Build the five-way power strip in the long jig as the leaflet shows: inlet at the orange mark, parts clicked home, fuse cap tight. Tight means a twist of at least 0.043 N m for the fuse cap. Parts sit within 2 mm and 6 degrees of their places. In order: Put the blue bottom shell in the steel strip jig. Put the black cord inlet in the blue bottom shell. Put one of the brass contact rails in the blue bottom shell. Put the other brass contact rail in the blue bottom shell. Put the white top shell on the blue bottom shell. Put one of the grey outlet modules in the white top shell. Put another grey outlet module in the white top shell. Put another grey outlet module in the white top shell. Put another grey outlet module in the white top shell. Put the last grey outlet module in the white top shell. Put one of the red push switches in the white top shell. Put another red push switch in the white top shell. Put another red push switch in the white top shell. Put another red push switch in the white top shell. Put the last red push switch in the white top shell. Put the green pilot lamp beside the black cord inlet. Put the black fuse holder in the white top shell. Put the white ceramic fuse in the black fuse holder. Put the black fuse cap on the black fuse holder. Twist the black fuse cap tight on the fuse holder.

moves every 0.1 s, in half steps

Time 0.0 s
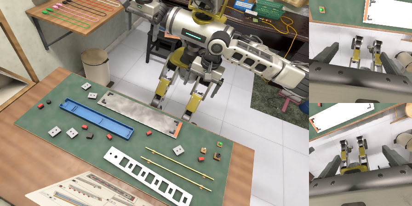C551 R497602416500600500414500551110e459560476 L559633377500600500414500551110e626589352

hold
B505500502
B519500506
B533500510
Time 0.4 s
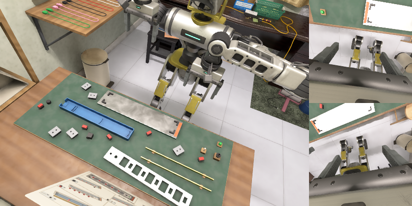C551 R495601412500600499413500550110e458560473 L558633373500600500413500550110e625589350

B540500513
B536501512
B522501507
hold
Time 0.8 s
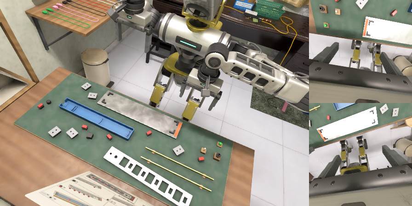C551 R490602397500600500412500547110e450560456 L554634360500600500412500547110e622590339

hold
hold
hold
hold
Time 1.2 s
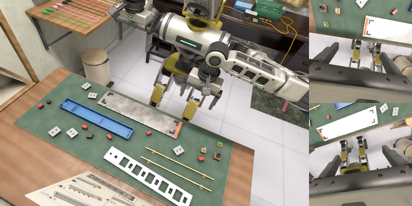C551 R490602398500600500412500547110e450560457 L554633361500600500412500547110e622590339

hold
R485488487500512500462 L510498483500498500460
R466480471500526500500 L517502463500496500460
R448492451500536500500 L520530452500496500460
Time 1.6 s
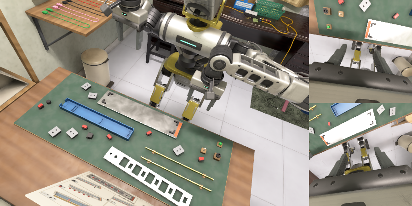C551 R486599394500600500419500558072e451560456 L556634356500600500411500546061e625591340

R431510438500542500500e500504474 L522558452500494500469
R424526433500544500500e501506470 L517574465500494500500
R428538435500546502500e497510468 L510574481500496500500
R431552442500546502500e493516465 L503560492498496500500
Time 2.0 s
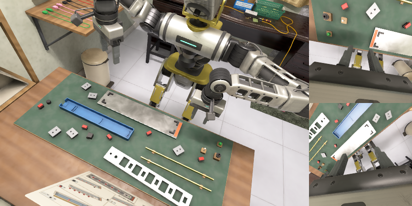C551 R470606380500600500443500582072e450561449 L560649349500600500409500542040e631599340

R437564444500546500500e493518467 L500544498
R446576451498546500500 L500524500500498500500
R454584458498546502500
R463592467500544502500e480542472
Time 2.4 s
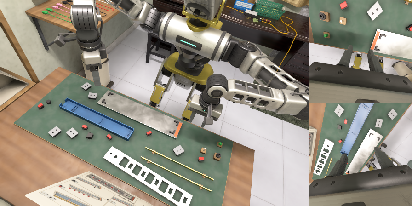C551 R459620371500600500471500596072e448566442 L560654349500600500409500541040e631601340

R468596473500544502500e478548474
R476600478498546500500e476554478
R482602482498546500500
R487604489498544500500
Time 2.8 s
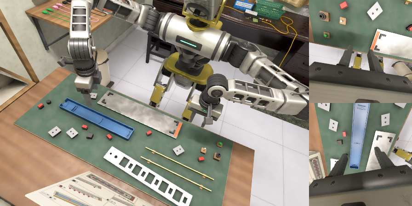C551 R453645365500600500509500600072e444577436 L559654349500600500409500541040e631601340

R491602491500544502500e484552482
R494590495500540502500e485550485
R496576498498534500500e493534487
R498556498498524500500
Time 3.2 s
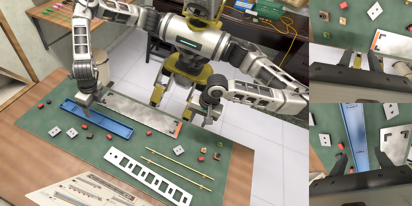C551 R452664364500600500537500593072e441587432 L560654349500600500409500541040e631601340

R500536498500516500500
R500518500e496514498
R500506502500502500500
L500500500
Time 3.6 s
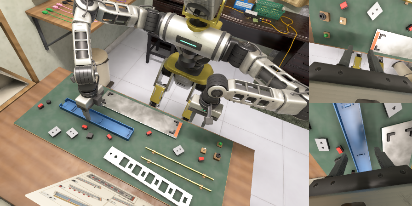C551 R452667364500600500542500591072e441590432 L559654349500600500409500541040e631601340

hold
R500502498
R501516494
R501534490
R501542492
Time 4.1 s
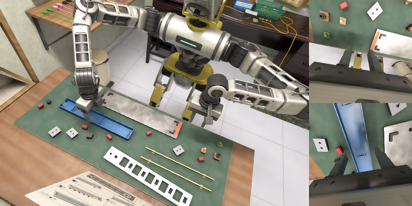C551 R452671363500600500541500591072e441591430 L560654349500600500409500541040e631601340

R500538496
R500522500
R500508500498500500460
R502502500498500500460
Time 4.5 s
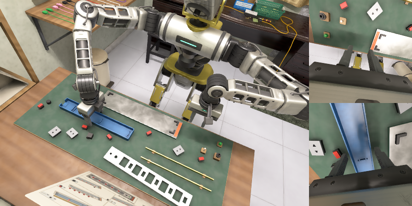C551 R452676363500600500541500591070e441594428 L560654349500600500409500541040e631601340

R500502500500500500460
R500500500502500500490
R500500500500500500490
R500502500500500500490
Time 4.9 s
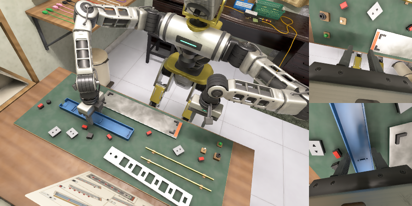C551 R452676363500600500541500591055e441594429 L560654349500600500409500541040e631601340

hold
hold
R500496500
R500478502500502500500
R502456500500506500500
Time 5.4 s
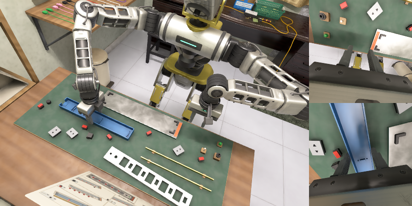C551 R452675363500600500542500591055e441593429 L559654349500600500409500541040e631601340

R508456501500524500500
R514470503500542500500
R520482506500550500500
R526490506500552500500
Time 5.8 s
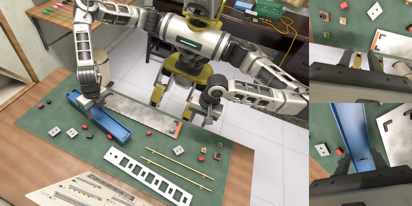C551 R454668363500600500561500579055e441589431 L560654349500600500409500541040e631601340

R530494507500552500500e500498500
R530496507500552500500
R529498509500552500500
R532500507500552500500
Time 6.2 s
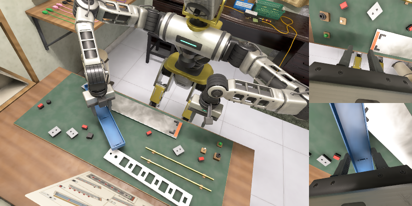C551 R461667365500600500589500545055e442588430 L559654349500600500409500541040e631601340

R530500507500552500500
R530500507500552500500
R530500505500552500500
R528500503502552500500
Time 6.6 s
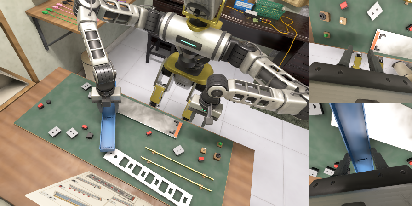C551 R467667366500600500599500512055e443586429 L560654349500600500409500541040e631601340

R526498500500552500500e513484487
R526498498500552500500
R526498496500552500500e505502490
R524500496500552500500e503508490
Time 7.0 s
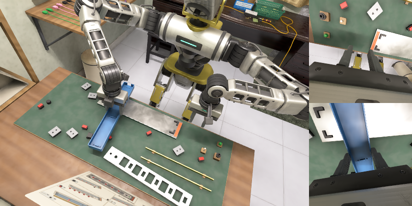C551 R473667366500600500596500472055e445584426 L560654349500600500409500541040e631601340

R522502496500552500500
R525500494500552500500
R526498498500552500500
R528498503500552500500
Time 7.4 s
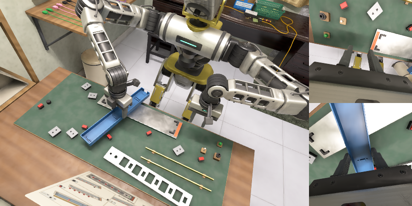C551 R479667365500600500574500433055e447583423 L560654349500600500409500541040e631601340

R531500511500552500500
R535500517500552500500
R536500521500552500500
R538500524500552500500
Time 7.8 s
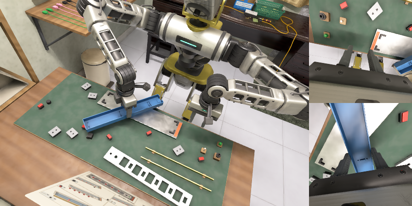C551 R487667368500600500542500409055e450580422 L560654349500600500409500541040e631601340

R536500523500552500500
R536498521500552500500e519476494
R535500517500554500500e523476490
R531500511500554500500
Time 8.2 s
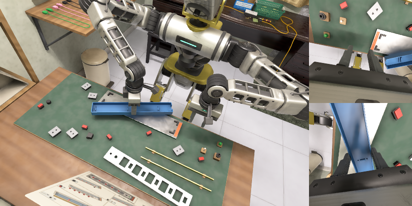C551 R494667373500600500509500400055e454575420 L560654349500600500409500541040e631601340

R530504507500552500500
R526508506500550500500
R518516506500542500500
R510518503500532498500
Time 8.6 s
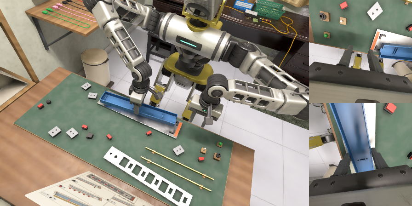C551 R500668374500600500470500405055e459573417 L560654349500600500409500541040e631601340

R506512501500518498500
hold
R500500500
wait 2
R502502498
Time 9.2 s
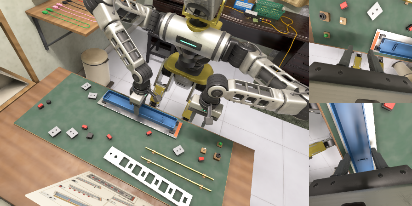C551 R501671375501600500460500409055e459573416 L560654349500600500409500541040e631601340

R504506496500502502500
R504508496
R502508498
R500510500
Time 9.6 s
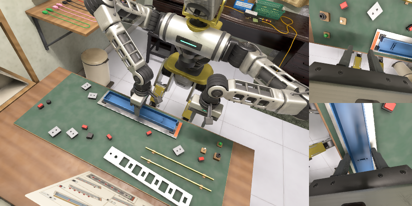C551 R501672374500600500459500409055e460574415 L559654349500600500409500541040e631601340

R500512500
hold
hold
R500500502
R500494502
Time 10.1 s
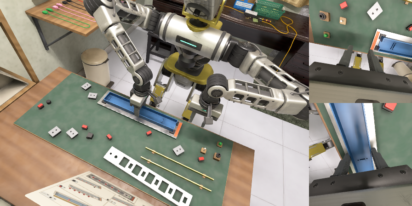C551 R501673374501600500459500409055e460574415 L560654349500600500409500541040e631602340

R500500502
R500508500
R500508500
hold
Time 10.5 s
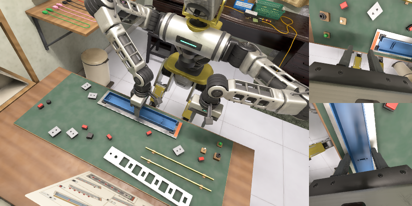C551 R501673374499600500459500409055e460575414 L560654349500600500409500541040e631601340

hold
R500500500500500498513 L513486489
L528474474
L546480458
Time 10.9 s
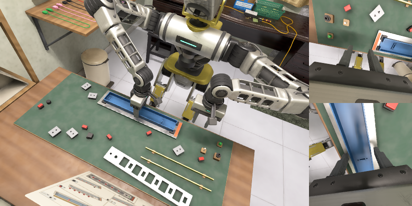C551 R501673374500600500459500409068e460575414 L562651347500600500409500541040e634601341

R500502500498500500500 L561492443
L566498440
R500496500 L561502445
R492478495500498500500 L546512460e534504523
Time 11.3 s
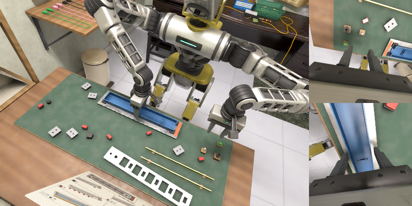C551 R501673374500600500459500409068e460575414 L576650334500600500409500541040e646604348

R481462486 L528518474
R455470468500494500500 L513512487
R432488452502490500500
R419500444502490500500
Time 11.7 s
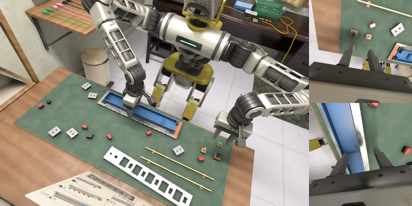C551 R492668368500600500463500407068e456576418 L580652331500600500409500541040e649604350

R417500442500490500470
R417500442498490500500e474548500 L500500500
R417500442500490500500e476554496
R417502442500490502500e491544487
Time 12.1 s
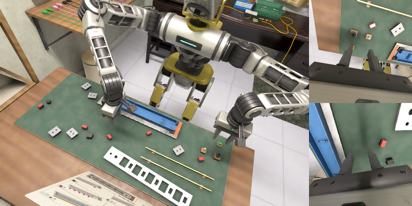C551 R474668355501600500470501405038e451585418 L580652331500600500409500541040e649604350

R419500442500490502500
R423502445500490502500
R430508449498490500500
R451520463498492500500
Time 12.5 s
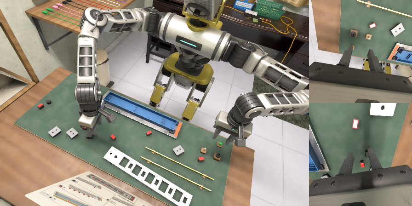C551 R457669343501600501477501403038e452594412 L580652331500600500409500541040e649604350

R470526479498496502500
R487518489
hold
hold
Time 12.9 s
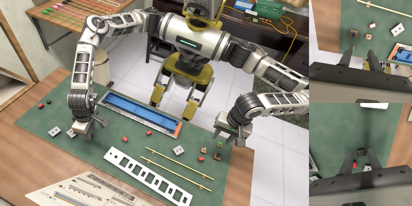C551 R452672340500600500479500402038e454598410 L580652331500600500409500541040e649604350

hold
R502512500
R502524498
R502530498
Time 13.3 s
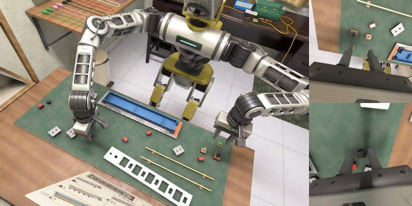C551 R453675340500600500479500402038e454599409 L580652331500600500409500541040e649604350

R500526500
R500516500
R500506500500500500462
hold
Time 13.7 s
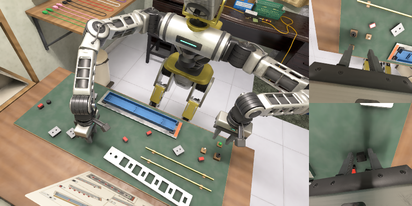C551 R453678340500600500479500402032e454601409 L580652331500600500409500541040e649604350

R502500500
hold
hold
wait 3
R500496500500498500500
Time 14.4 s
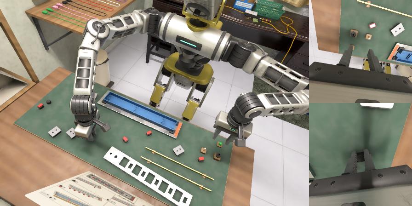C551 R453679340500600500479500402019e454601409 L580652331500600500409500541040e649604350

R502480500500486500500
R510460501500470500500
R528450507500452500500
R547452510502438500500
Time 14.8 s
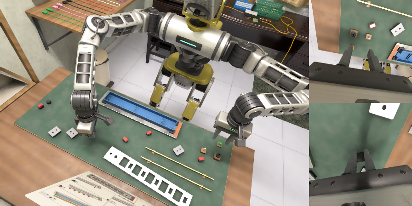C551 R456671341500600500501500400019e453597410 L580652331500600500409500541040e649604350

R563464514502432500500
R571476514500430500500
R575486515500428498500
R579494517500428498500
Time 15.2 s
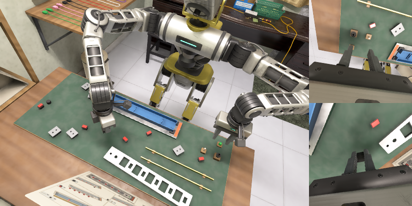C551 R469666343499600500546500411019e453592411 L580652331500600500409500541040e649604350

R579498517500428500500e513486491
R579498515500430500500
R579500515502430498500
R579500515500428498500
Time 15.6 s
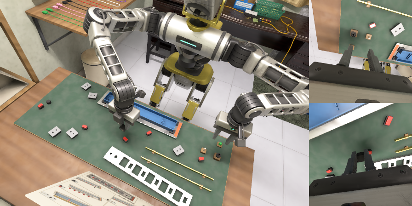C551 R486665347500600500586500448019e457590409 L580652331500600500409500541040e649604350

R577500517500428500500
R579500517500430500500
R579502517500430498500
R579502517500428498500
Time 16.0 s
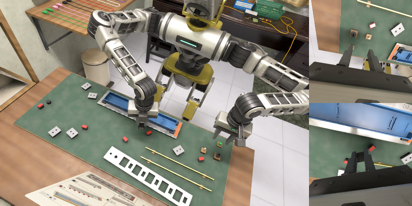C551 R506665351500600500600500507019e461591405 L580652331500600500409500541040e649604350

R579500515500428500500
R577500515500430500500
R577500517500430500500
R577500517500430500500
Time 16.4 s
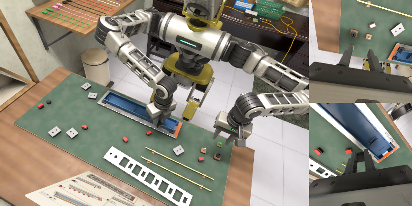C551 R523665355500600500581500558019e469592399 L580652331500600500409500541040e649604350

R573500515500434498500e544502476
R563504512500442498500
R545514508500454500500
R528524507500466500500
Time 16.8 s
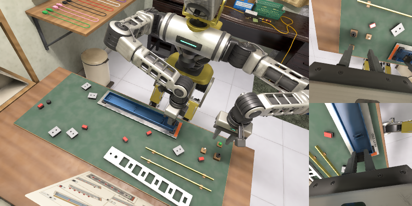C551 R537666357500600500548500587019e477593394 L580652331500600500409500541040e649604350

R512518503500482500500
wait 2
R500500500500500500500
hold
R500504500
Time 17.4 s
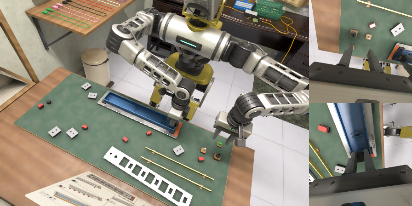C551 R538669358500600500541500591019e479595394 L580652331500600500409500541040e649604350

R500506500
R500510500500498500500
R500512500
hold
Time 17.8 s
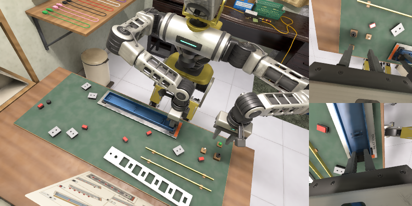C551 R538670358500600500540500592019e479596393 L580652331500600500409500541040e649604350

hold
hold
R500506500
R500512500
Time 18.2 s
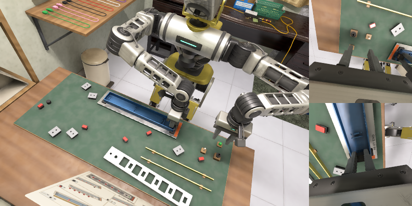C551 R538672358500600500540500592019e479596393 L580652331500600500409500541040e649604350

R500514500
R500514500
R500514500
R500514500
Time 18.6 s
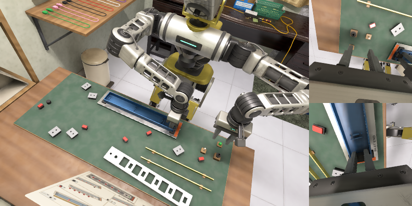C551 R538674358500600500540500592019e479598393 L580652331500600500409500541040e649604350

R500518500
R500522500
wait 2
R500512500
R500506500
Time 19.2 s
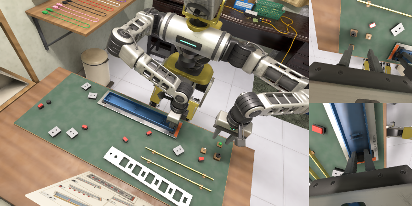C551 R538674358500600500540500592019e479598393 L580652331500600500409500541040e649604350

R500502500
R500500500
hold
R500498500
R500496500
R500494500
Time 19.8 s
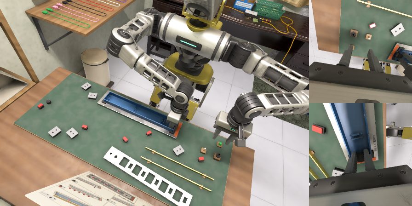C551 R538674358500600500540500592019e479598393 L580652331500600500409500541040e649604350

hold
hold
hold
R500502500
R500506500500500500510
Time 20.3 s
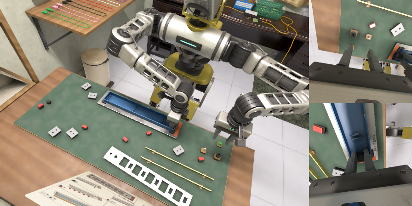C551 R538674358500600500540500592019e479598393 L580652331500600500409500541040e649604350

R500506500500500500508
hold
hold
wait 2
L498498500500498500480
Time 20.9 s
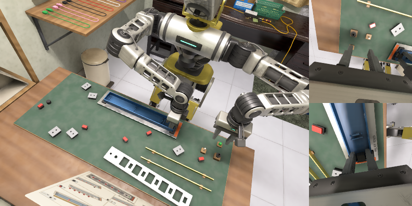C551 R538674358500600500540500592027e479598393 L580652331500600500409500541040e649604350

L486488495500482500500
R500494502 L469480487500464500500
R498470502500494500500 L450486479500450500500
R494444503500488500500 L434498472500438500500
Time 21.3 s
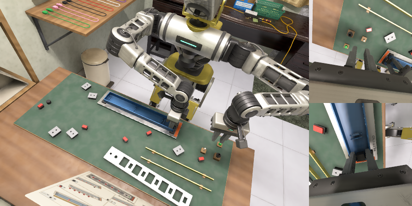C551 R538672358500600500539500592027e478597393 L573650328500600500402500518020e643602346

R473428512500476500500 L423510467500430500500
R448424521500464500500 L417518464498424500500e417490464
R427438532502458500500 L417528466498420500500
R412456538502458500500 L422538469498422500500
